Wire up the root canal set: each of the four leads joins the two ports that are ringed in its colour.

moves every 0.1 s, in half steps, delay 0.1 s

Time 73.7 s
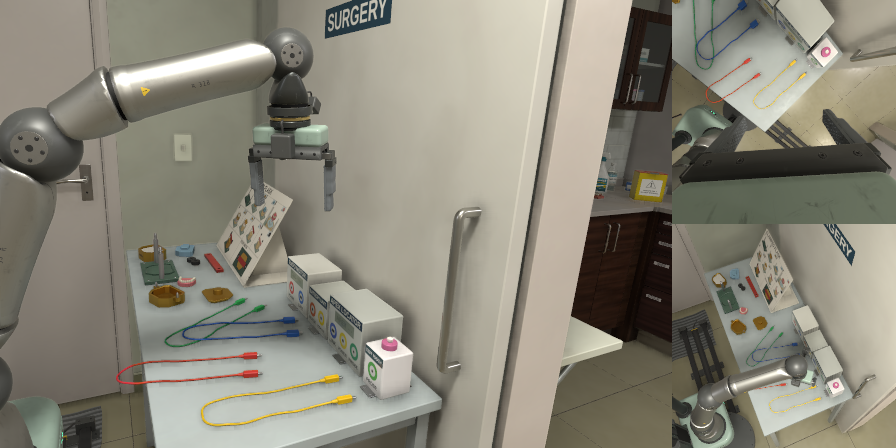C515 R486545434506599509596497473110e402521407

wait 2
R500502502500496500500
R503506504498490498500
R505512505495486497500
R506516509493480497500
R506520511491472497500
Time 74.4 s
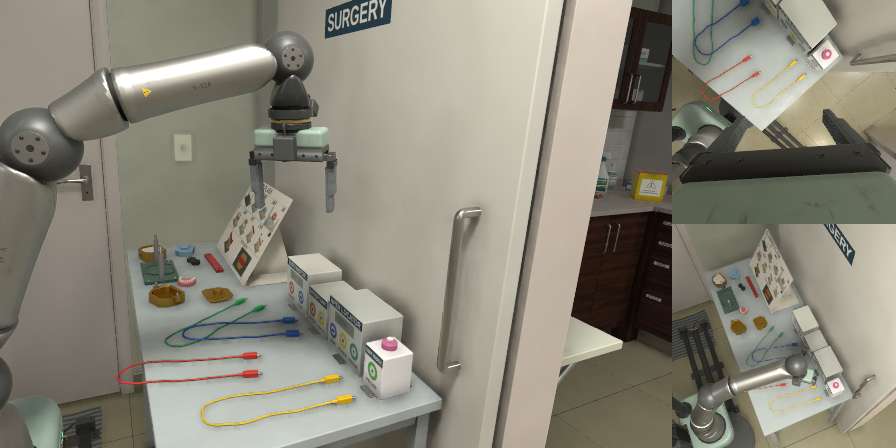C515 R486547435507600507598495482110e402521408

R507524515489466496500
R507528517487462494500
R507530519487456494500
R510534521485450497500
R509536525483444497500
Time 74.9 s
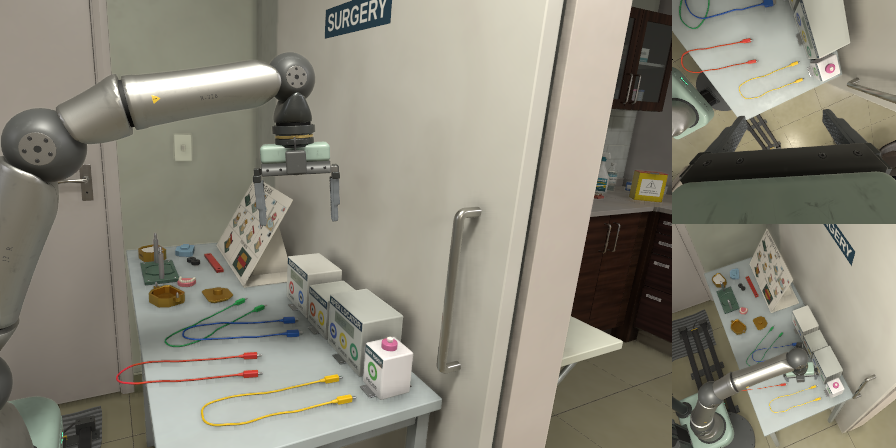C515 R488553439509600499599491515110e402521410

R509540529481438495500
R507540529477434496500
R508542531475428498500
R506544535473424499500
R505544538471420499500
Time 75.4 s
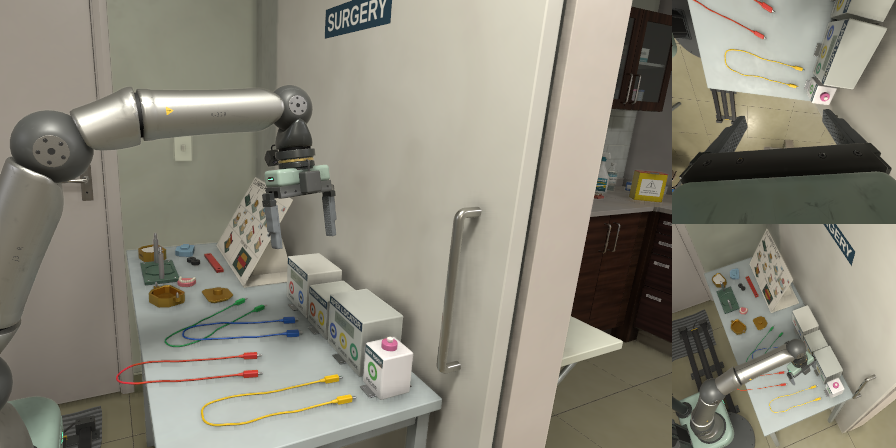C515 R491566448517597486565500576110e402522414

R502544542470416501500e496502521
R502544544468412504500e494502523
R499544549466410504500
R497544551462410503500
R493542554460408503500
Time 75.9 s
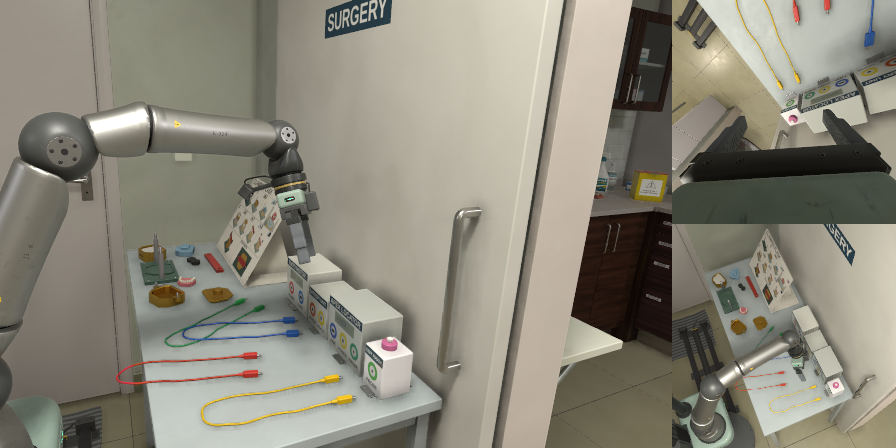C515 R491578461532592476488529595110e402523419

R488542557460406505500
R486542559458406505500
R483540562456406506500
R479540563454408506500e491504520
R473538564454410504500e487504521
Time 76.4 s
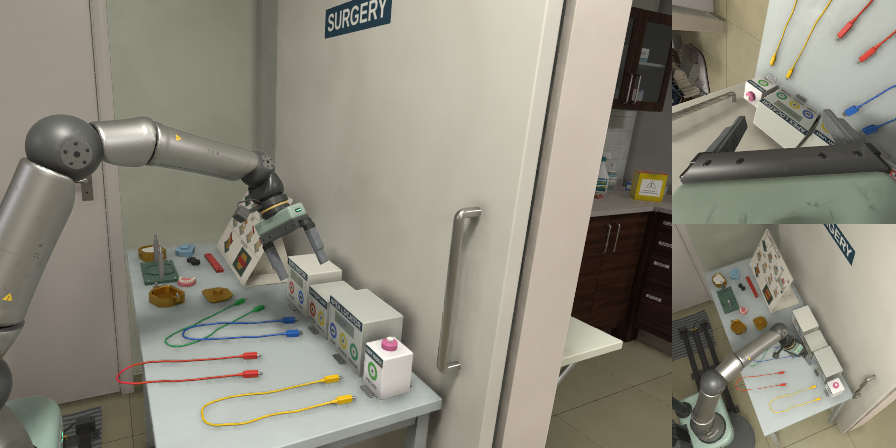C515 R488589476548585476426553541110e401524423

R469536565456412502500e489502516
R468536561456416502500e492502514
R464536559456420502500e495502515
R462534560457422500500e492502514
R459532554459426499500
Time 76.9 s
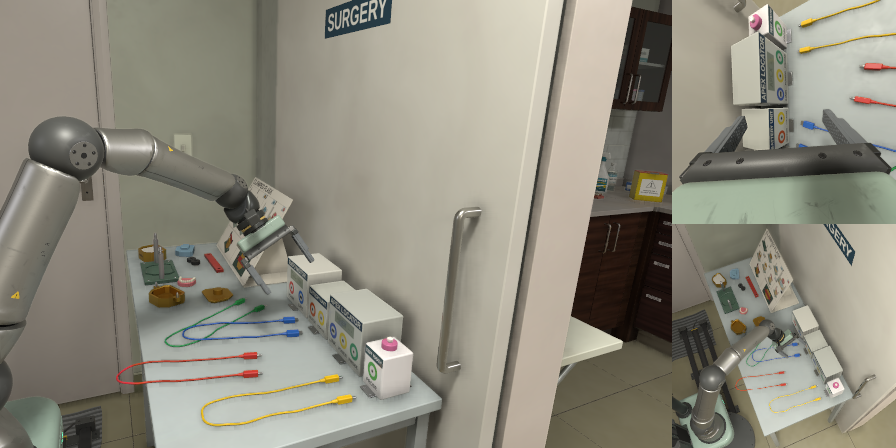C515 R479600495562577488432546443110e398525429

R458532550463432499500
R461528546465438496500
R461524542469442495500
R462524537471448497500
R465520531475456496500
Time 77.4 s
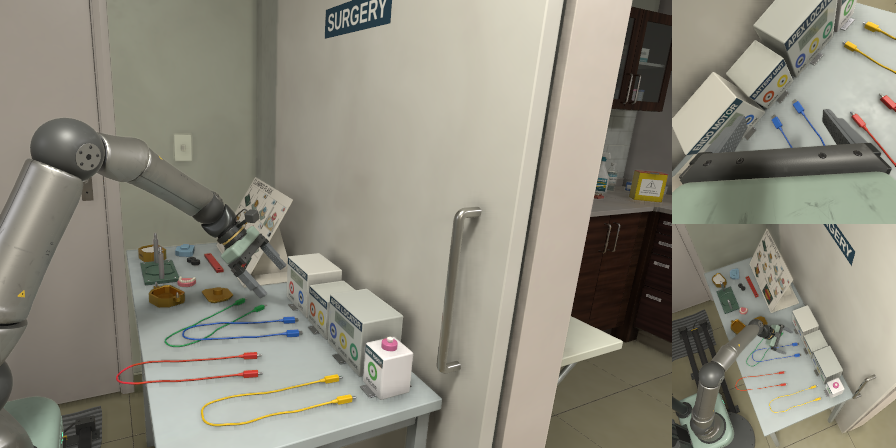C515 R469608507567574501478521405110e397525431

R470518526479462498500e489500508
R473514521483468497500
R480512516487476496500
R486508511492484499500
R493504505496490501500
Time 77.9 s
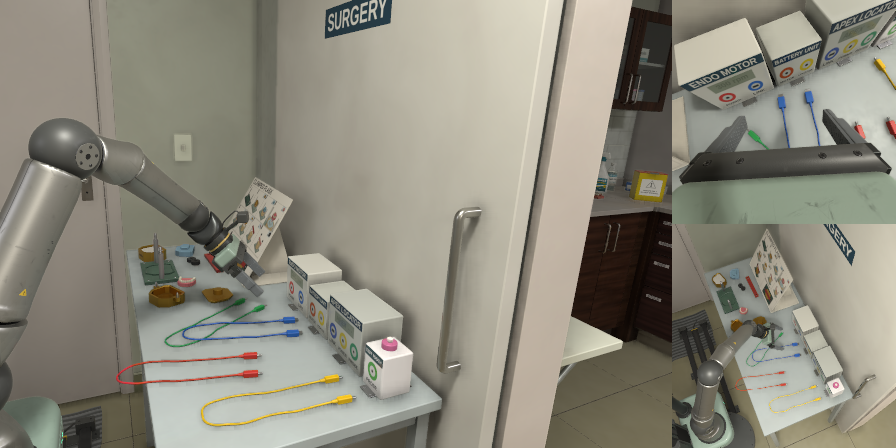C515 R461612514567573511513502401110e396526433

R498502502
hold
hold
hold
R508508501500500498460
R521520502500500498460
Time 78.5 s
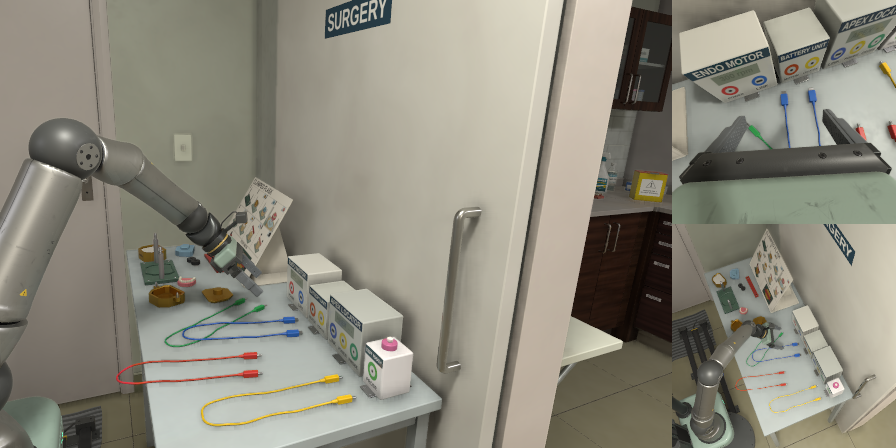C515 R460613515567573512517501402110e396526433

R538538507498500500460
R550552509500502500463
R553558511
R548556508500500500500
R534544506
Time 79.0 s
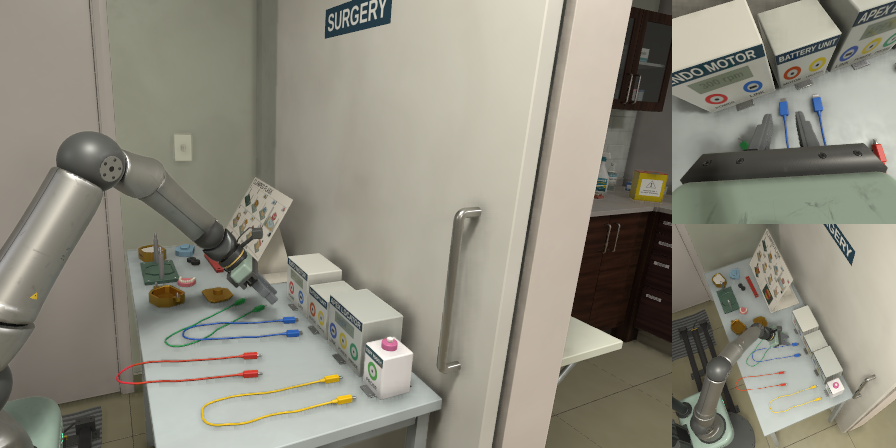C515 R472626517567573511517500401033e405533441

R517530503
R505514503
hold
hold
hold
hold
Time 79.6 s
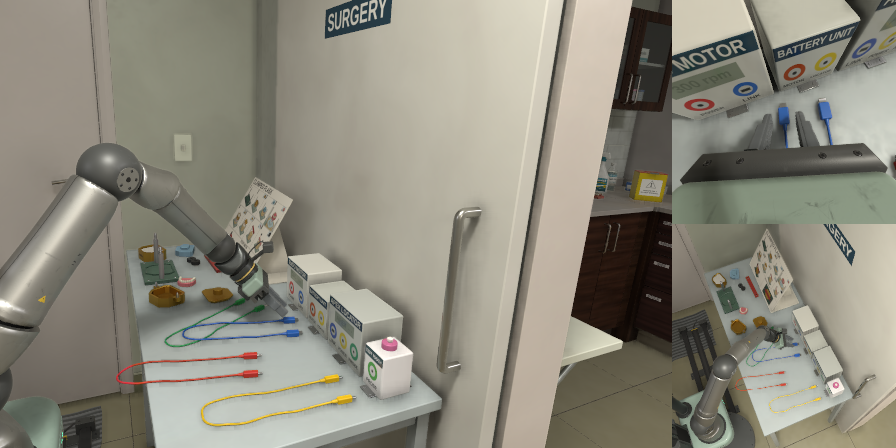C515 R475631518567573511517500401033e407536443

R502506500
R506512501500498500500
R513520502
R515524503500498500500
R513522504500498500500
R509516503500498500500
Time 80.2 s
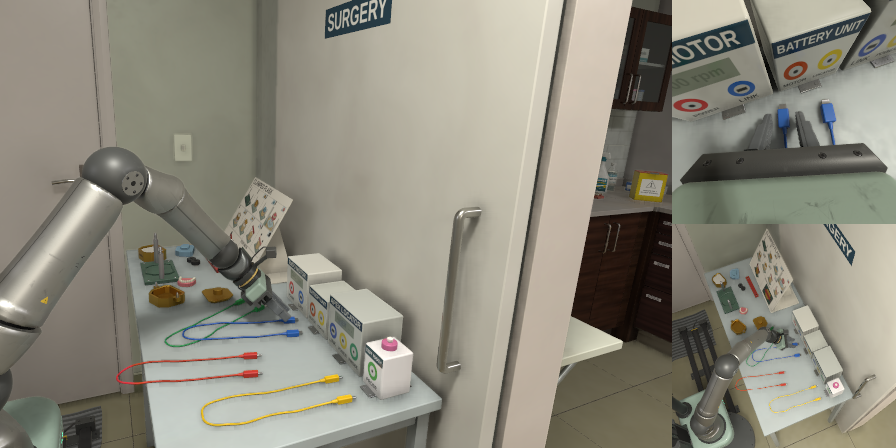C515 R478635518567573512518500402033e409538445

hold
R500502500
hold
R500500500500500500467
hold
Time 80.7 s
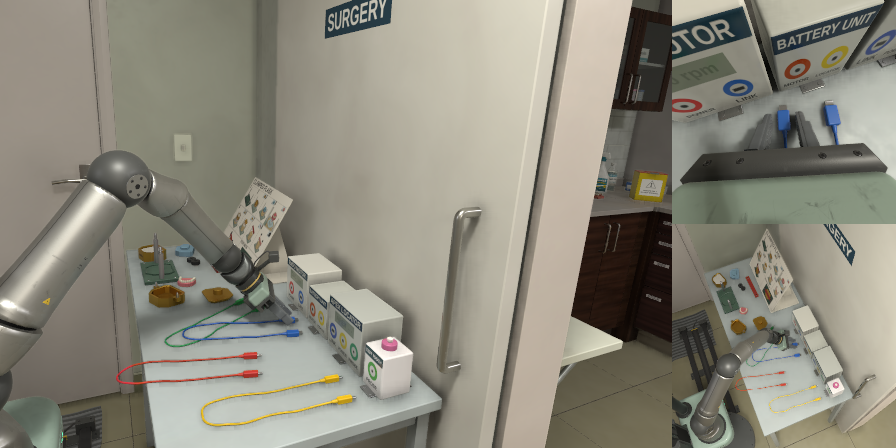C515 R479637518567573513519500402033e410539446

hold
hold
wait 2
R498492502500496500500
R497482507500490500500
R498470513500482500500
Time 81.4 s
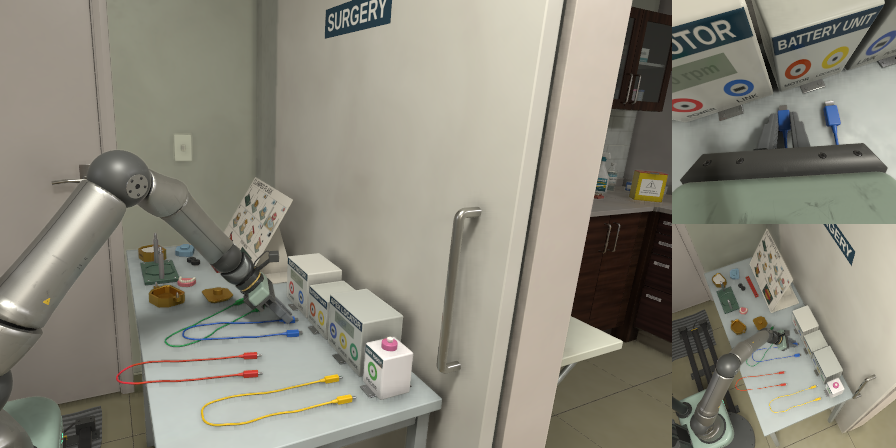C515 R479637519567573514520500402017e409538445

R497464519500476500500
R495466527500476500500
R494474534500478500500
R496484535500484500500
R494492532502490500500
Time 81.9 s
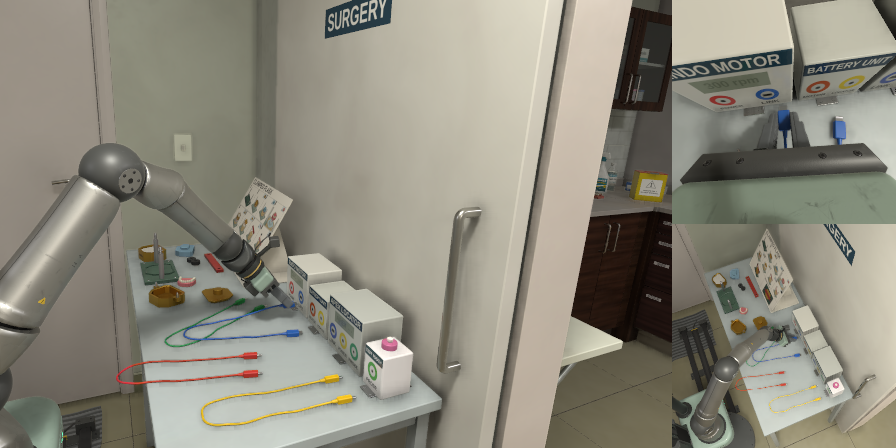C515 R478628526562573527541499409017e410536441

R497498519
hold
R500500500
hold
hold
R507500503
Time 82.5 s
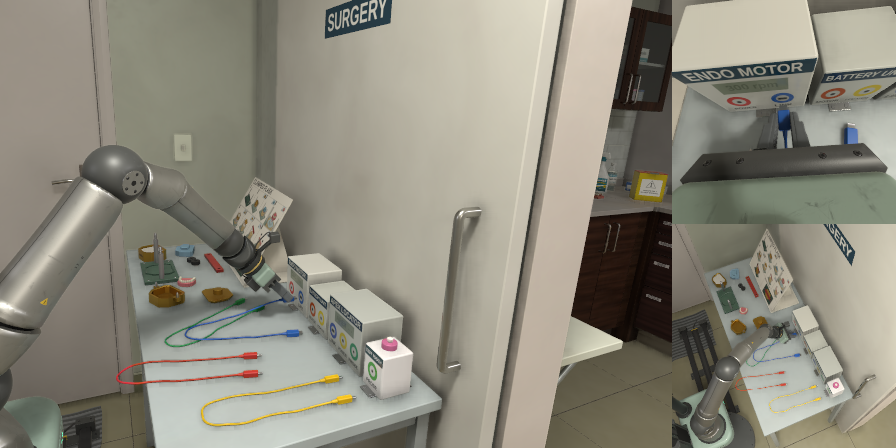C515 R477627529562573530543500410017e410536442

R511500506498500500500
R516502507
R516500507
R518500509
R522500510
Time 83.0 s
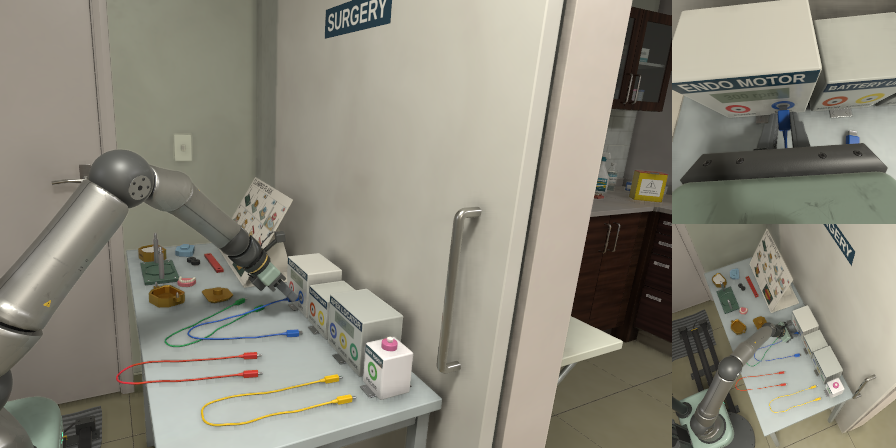C515 R480628531561574529543499410017e412538443

R524500510502500500500
R524500510
R522498510
hold
hold
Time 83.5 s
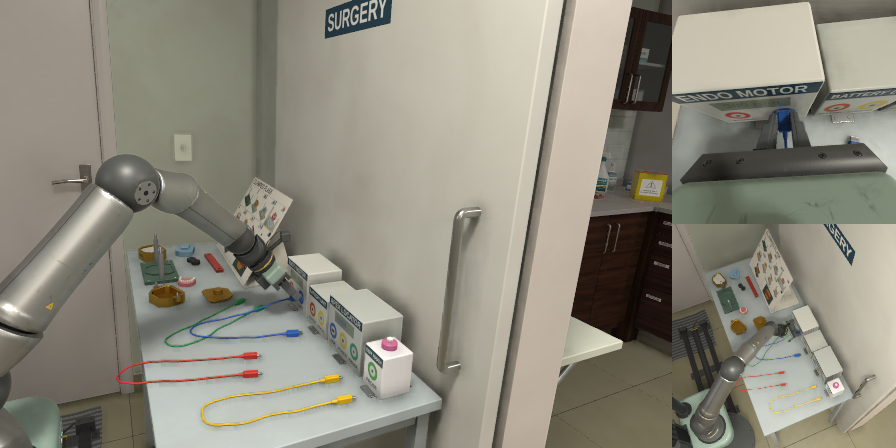C515 R482628532560575528543500410018e415540443

hold
R509498503
R500498498
hold
R500498498
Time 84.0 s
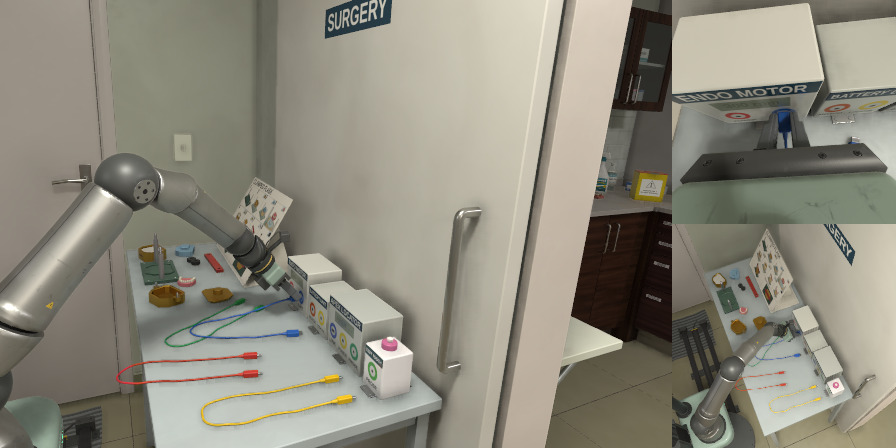C515 R482628532561573530544500410017e414539443

hold
hold
R500498498500500500516
hold
hold
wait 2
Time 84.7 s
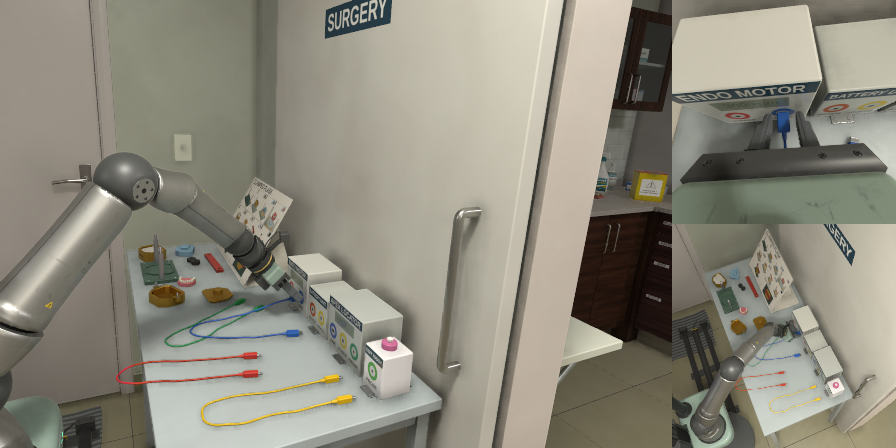C515 R482628532561573530544500410033e414539443

hold
R493488497500502500500
R486474488500504500500
R481468465500510500500
R483476438498516500500
R491498416498518502500
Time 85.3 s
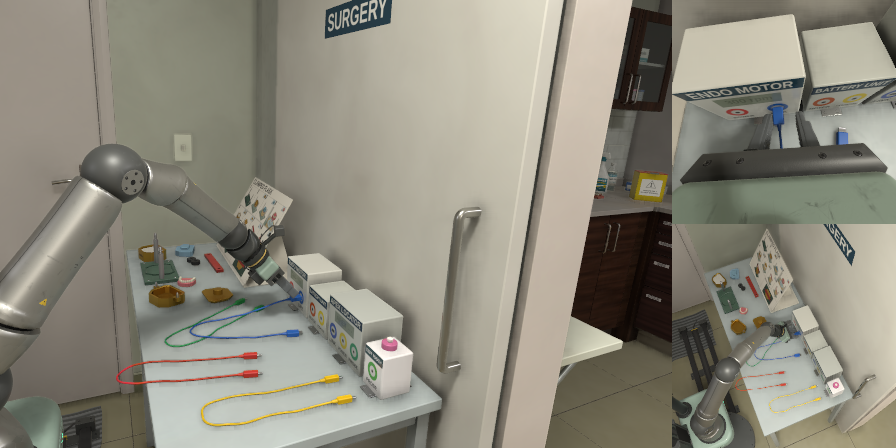C515 R479622524563573525537500407033e408533438

R499520403498520502500
R503530406498522502500
R504530418500520502500
R507530448500514500500
R506528477498506500500
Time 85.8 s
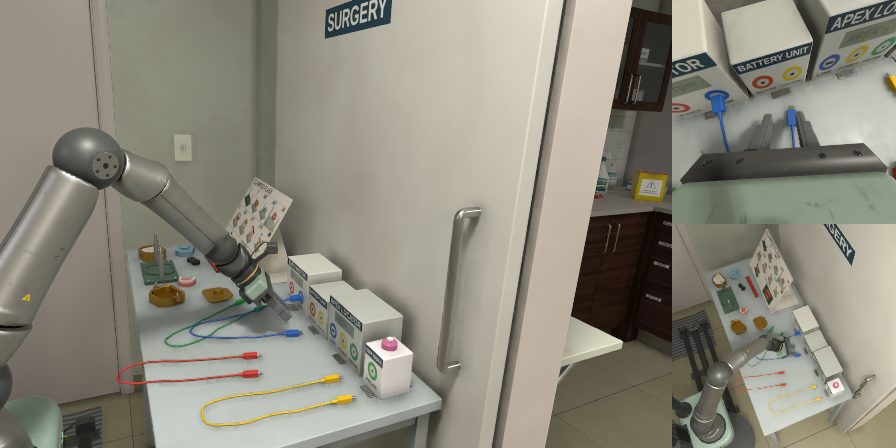C515 R479628502565574514521500402033e404529432

R503518495
R502506498
R500500500500502500500
hold
hold
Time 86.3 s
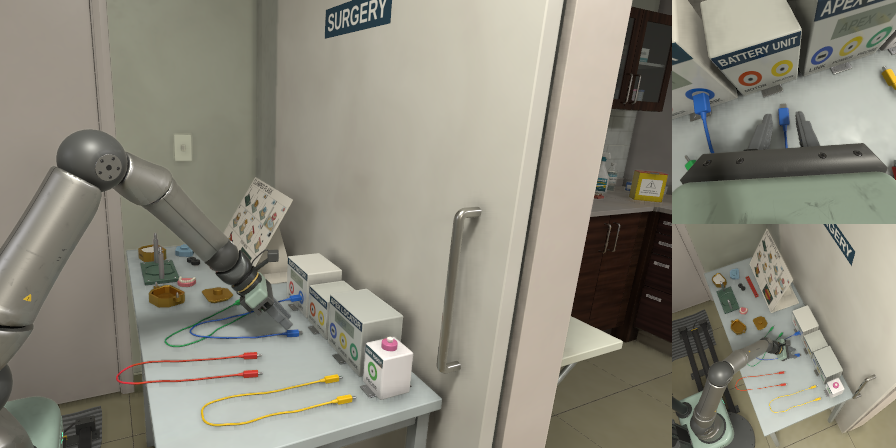C515 R480631501565575512519500402033e405530434

R504506501
R506514501
R511522502
R511526502
R511524502
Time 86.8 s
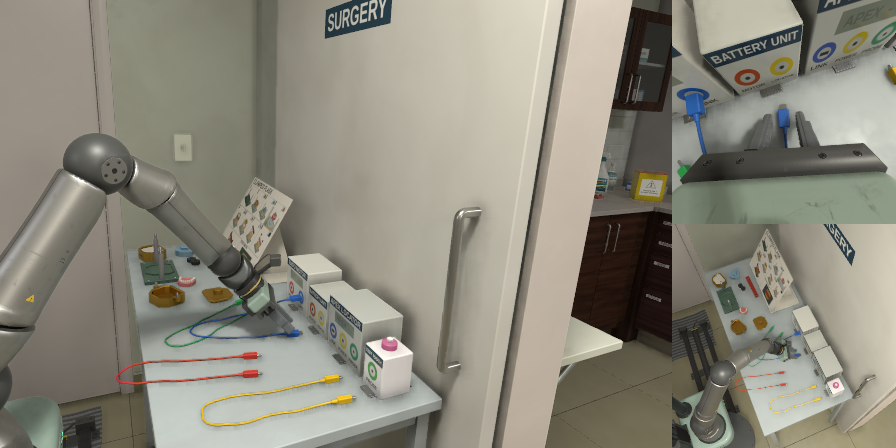C515 R481635501565575512518499402033e407531435

R506516501
R504508501
hold
hold
R500500498500500500467
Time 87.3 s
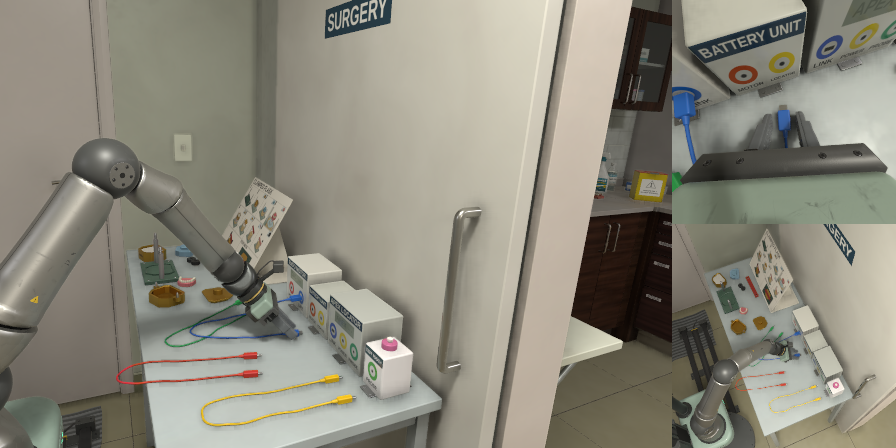C515 R483638501565575512519500402033e409533437

hold
hold
hold
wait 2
R504488497500496500500
R508472490500494500500
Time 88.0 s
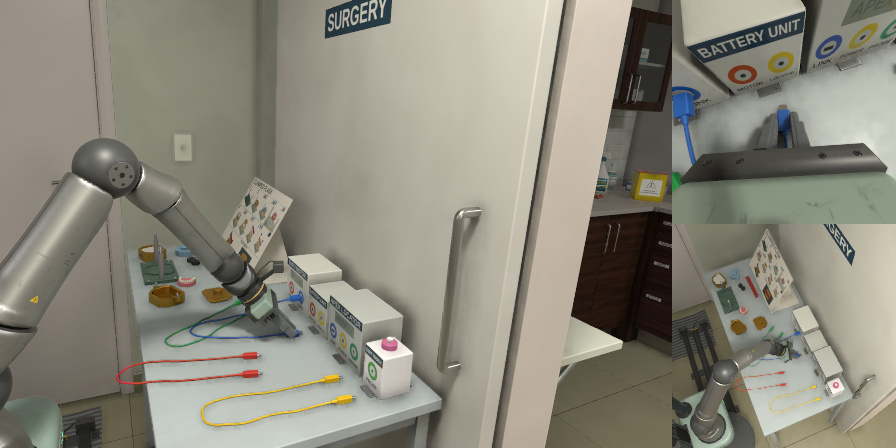C515 R483637501565575513520499402017e408532436

R516454479500488500500
R525444467500482500500
R531454446500480502500
R537474432500478502500
R540494442502480500500
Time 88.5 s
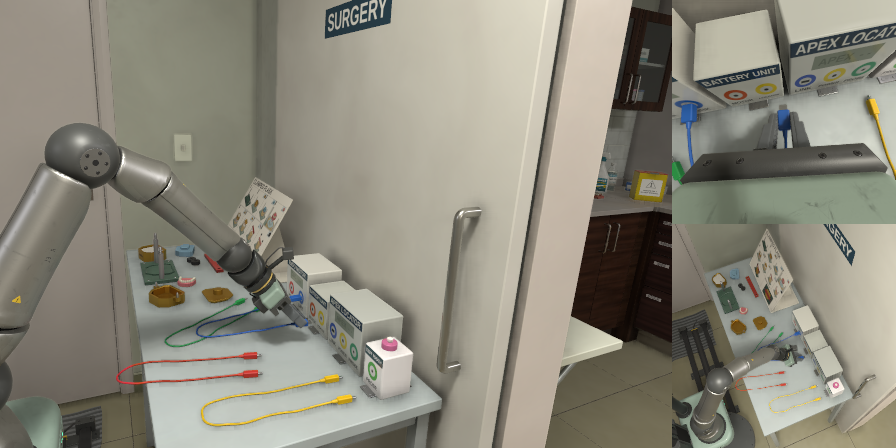C515 R490625489562575523535500407017e406526422

R540508462500486500500
R534514486500492500500
R527512501500494500500
R515506505
hold
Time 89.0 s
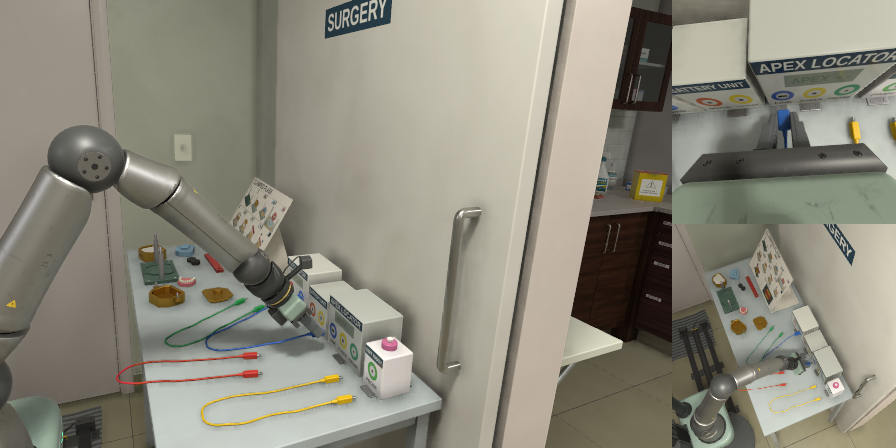C515 R498628484560575529543500410017e411527420

hold
hold
hold
R505502503
R511502506
R516502507
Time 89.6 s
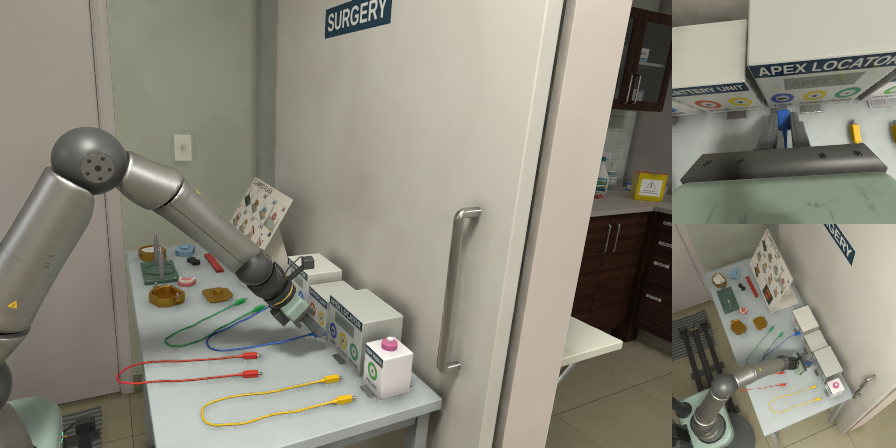C515 R499628485560575529543500410017e411528420

R516500507
R516500509
R518500509
R522500510
R523500512
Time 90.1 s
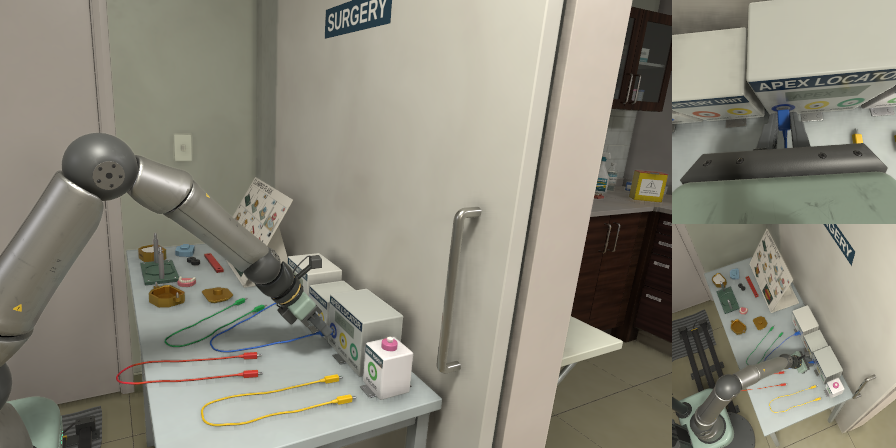C515 R503628487559575528543500410017e415530420

R518500509
hold
hold
R507500505
R500500500
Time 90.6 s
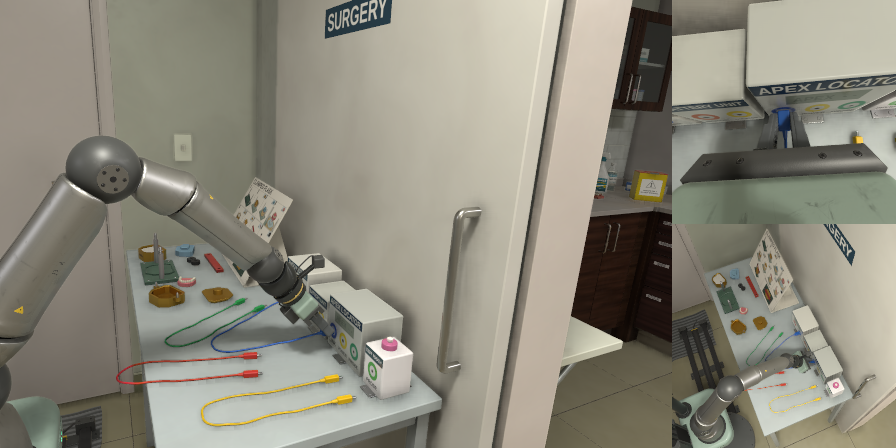C515 R503628487559576528543500410017e416530420

R498500498
hold
R498498498
hold
hold
R498498498500500500516
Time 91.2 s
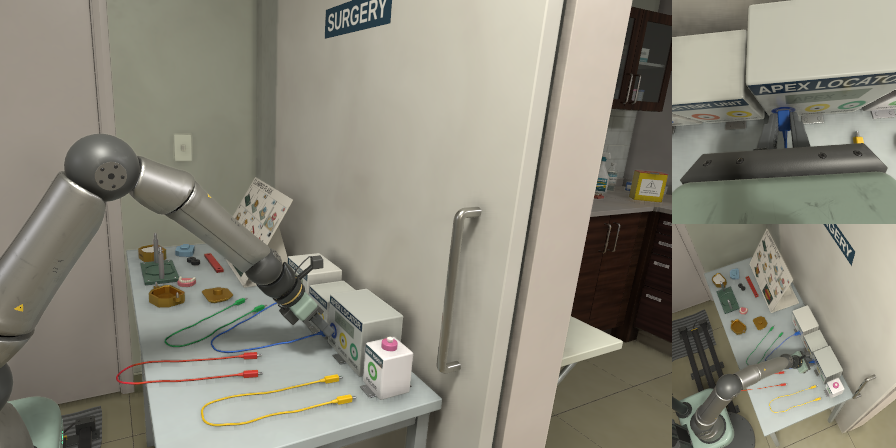C515 R503628487560575529543500410017e415530421

hold
hold
hold
hold
hold
R493486497
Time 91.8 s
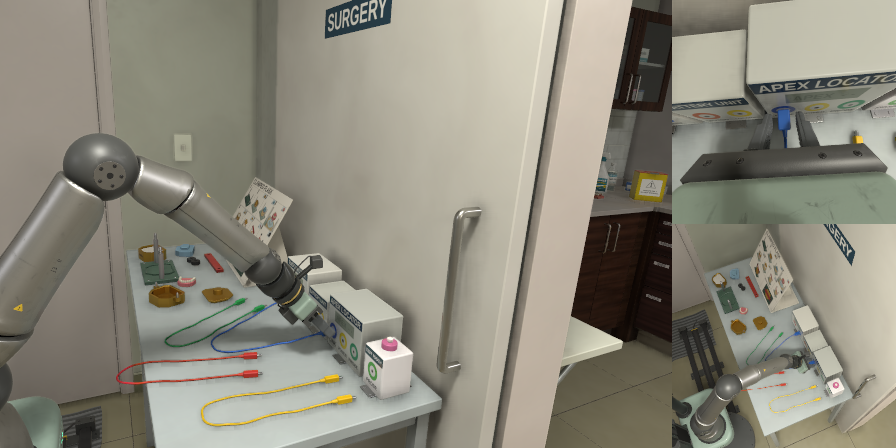C515 R503628487560575529543500410033e415530420

R488474488500502500494
R485470462500504500500
R488476435500506500500
R499496413500506500500
R509520401500508500500
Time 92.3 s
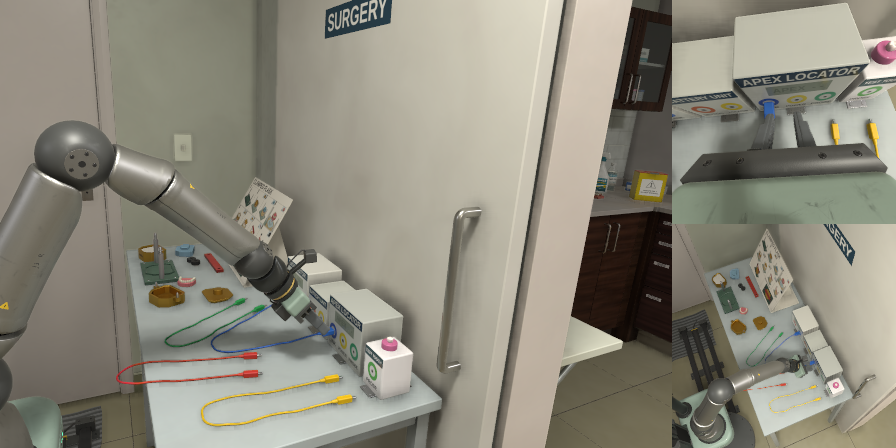C515 R500622473561575526540500408027e408524413

R513528402500508500500
R511526415500506500500
R510530445500506500500
R508530476498504500500e516508507
R505520493e522506488
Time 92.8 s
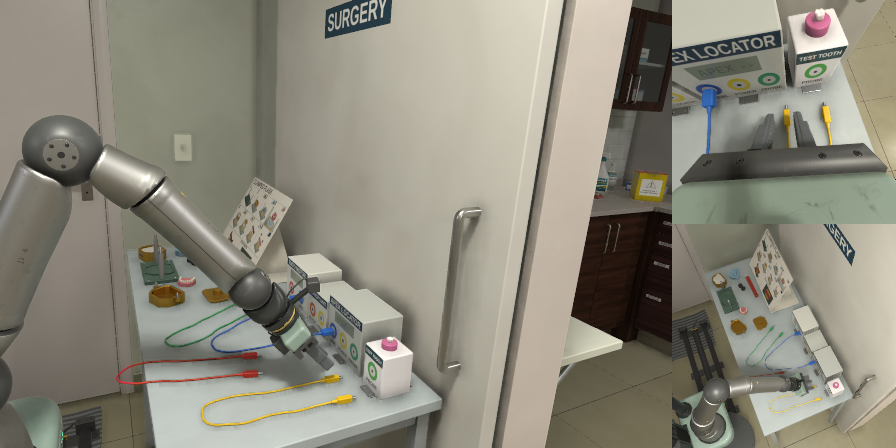C515 R503630455562575523535500406027e407524414

Re512502488
hold
R498500502
hold
hold
R504506501
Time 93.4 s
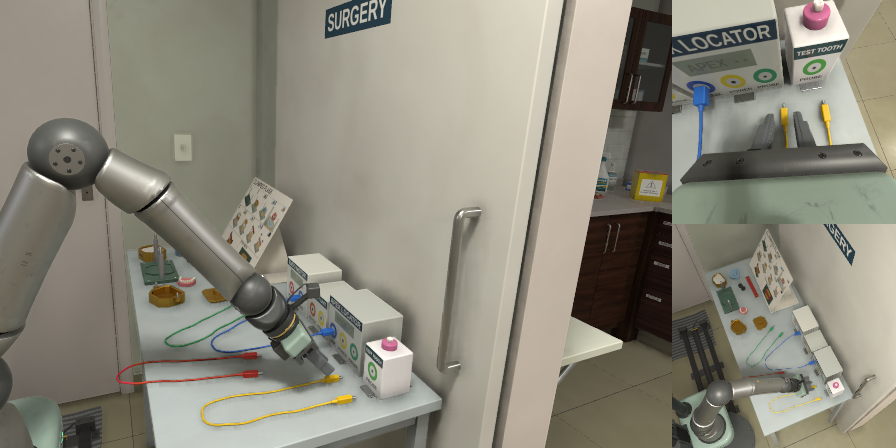C515 R503631454562575522534499406027e408524412

R507514503
R509522503
R509524504502500500500
R511522504
R507516503
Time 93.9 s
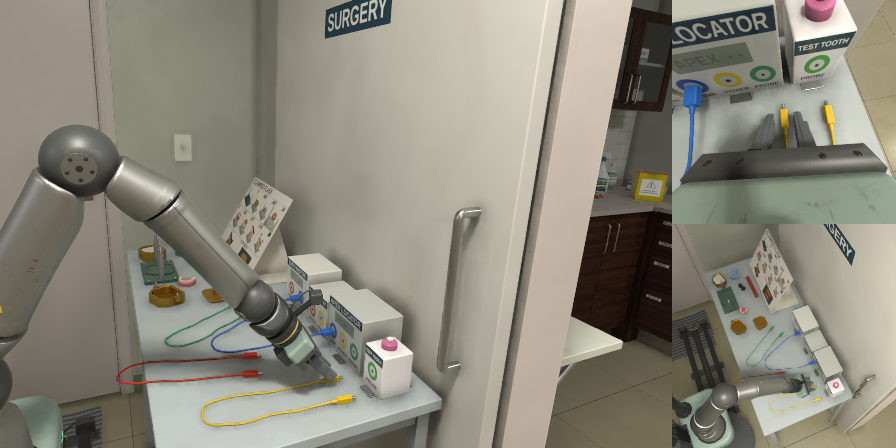C515 R506636455563575523534500406027e416528409

R502508502
hold
R500500500
R500500500500500500473
R500500500
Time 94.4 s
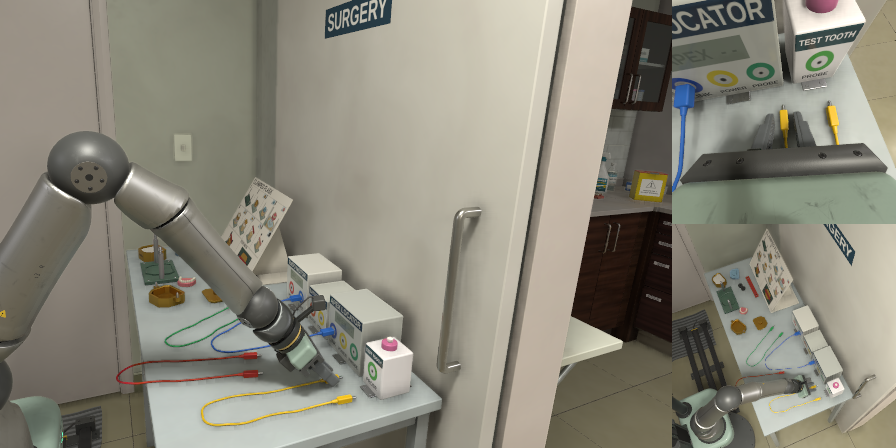C515 R506638455563575523534500406027e417528408

hold
hold
hold
hold
R497488507500498500500
R496474513
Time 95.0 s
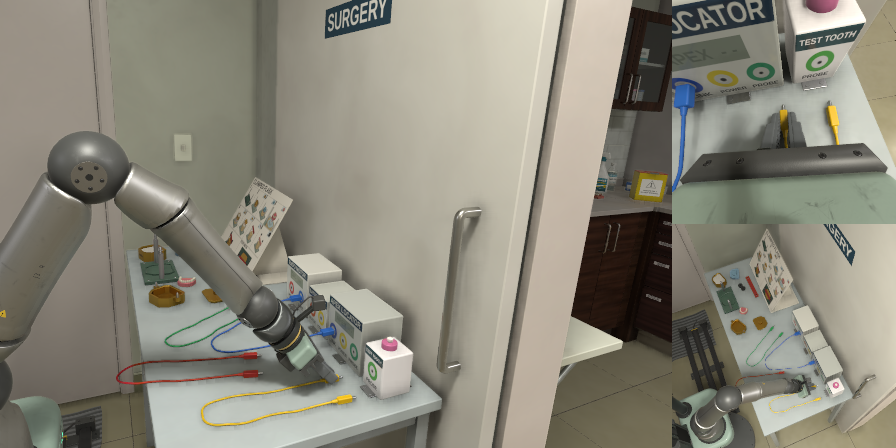C515 R506637456562575523535500406011e416528409

R493470516
R491472518
R493470519500498500500e470490524
R494470521e486492492
R491472520500498500500e495494474
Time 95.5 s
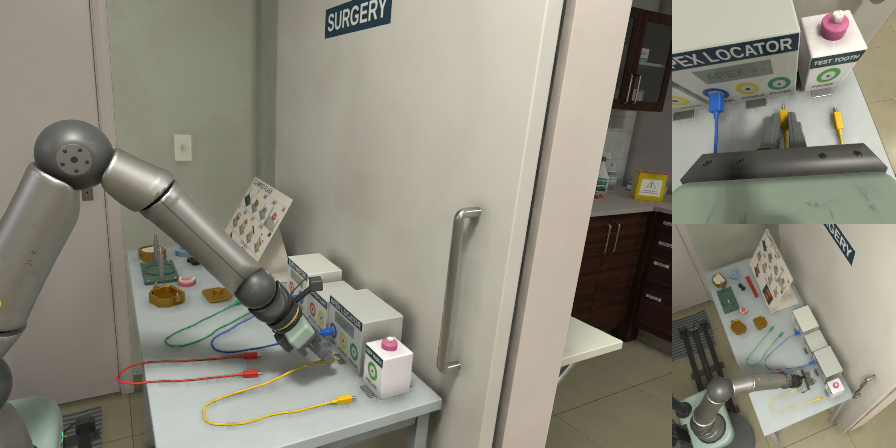C515 R504628461562575524536500407011e408525414

R479468540500496500500e491494481
R464466570500494500500e485494497
R454476585e487496517
R450492592500496502500e488500533
R450500592500494500500
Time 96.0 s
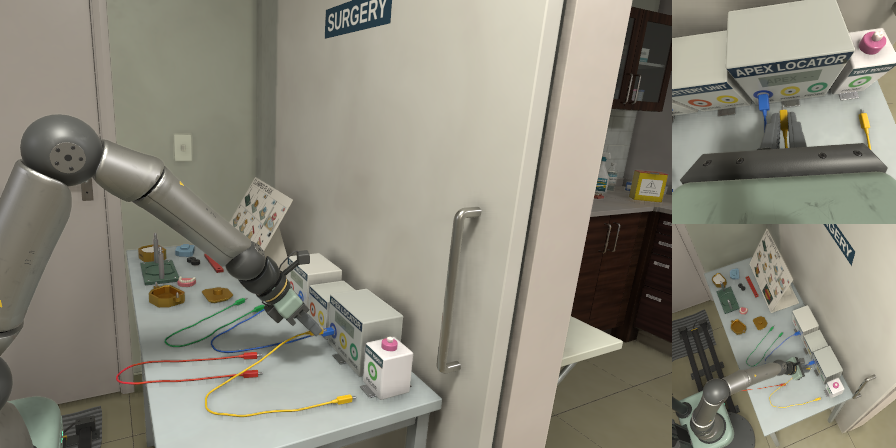C515 R496621477561575526539500408011e405523413

R454502585500494500500
R474512572500496500500
R496524558500496500500
R511528539
R518524521
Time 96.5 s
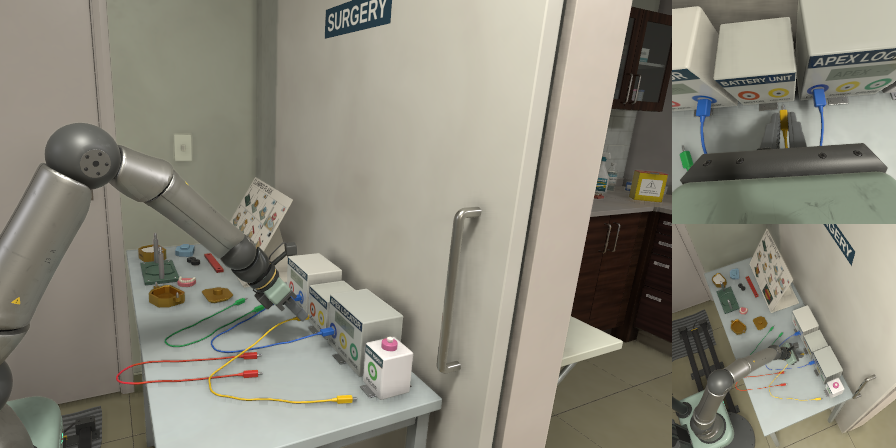C515 R489625498560575528543500410011e407527424

R514514510
hold
R500500500
hold
hold
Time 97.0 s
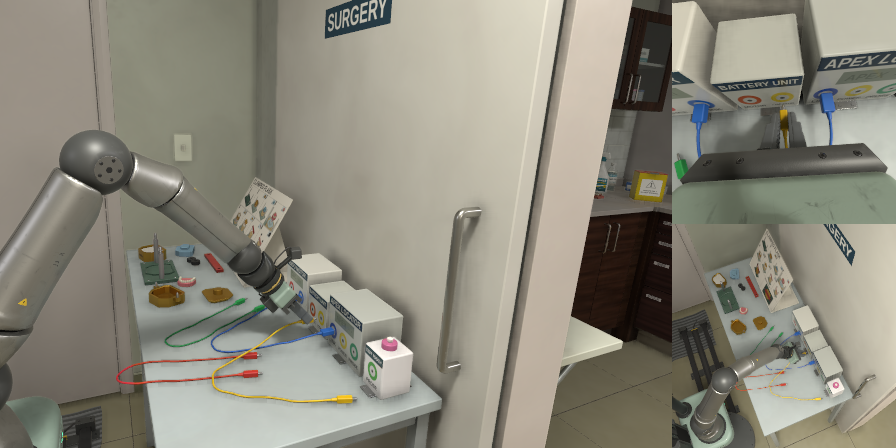C515 R491628500560575529543500410011e410529427

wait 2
R505500503
R511500506
R515500505
R515500505
R518500509
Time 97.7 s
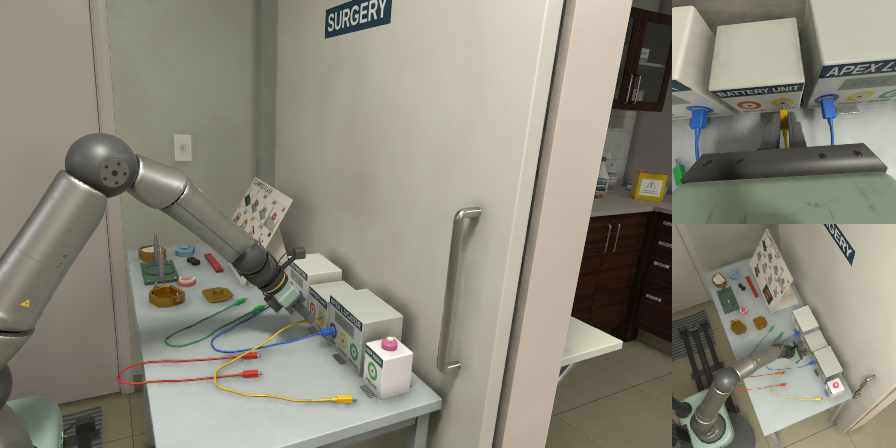C515 R494628501560575529543500410011e412530427

R518500511
R522500510
R522500510
R518500507
hold
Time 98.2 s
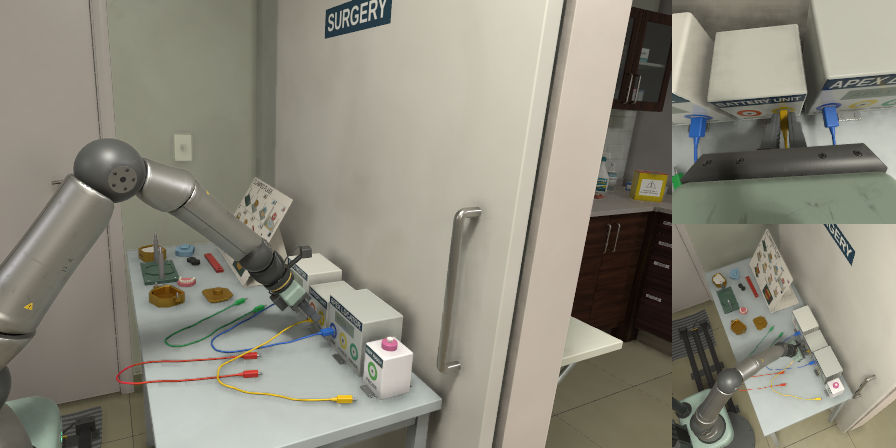C515 R496628502559576528543500410011e415532428

hold
R509500503
R500500498
R498500498502500498500
hold
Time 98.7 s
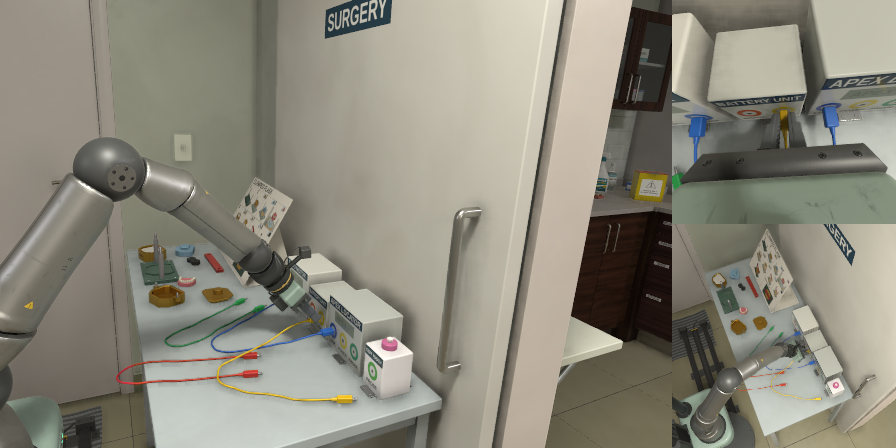C515 R496628502560575529543500410011e414532428

hold
R498498498500500500516
hold
hold
hold
hold
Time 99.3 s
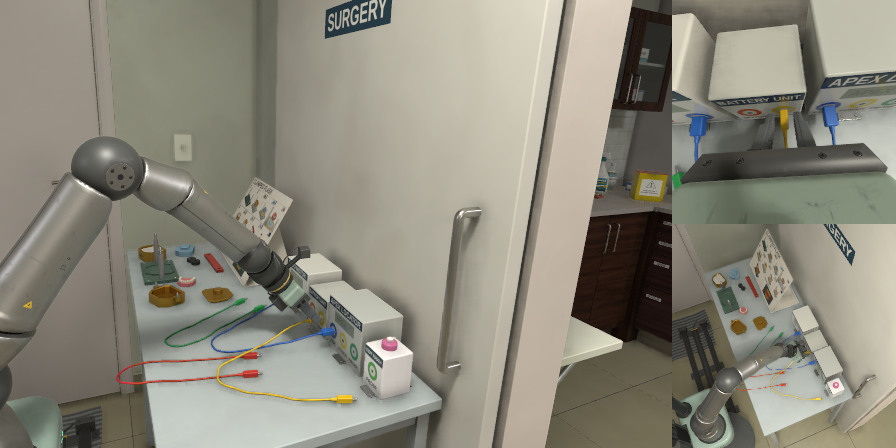C515 R496628502560575529544500410027e414531428

hold
R495488497
R490476490500502500500
R488466468500508500500
R492466445500512500500
R506482422500514500500
